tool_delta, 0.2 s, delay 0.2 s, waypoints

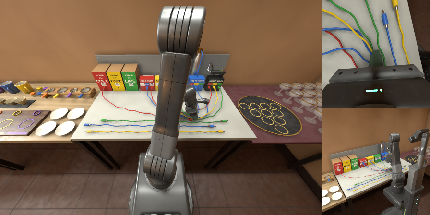R 239 575 456, 41 91 -8, -19 0 -98, 0. Base. Head 0 46. Camera 600, 0 72 70, 100 0 0

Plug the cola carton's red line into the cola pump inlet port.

R501500510500501500501 B500500500
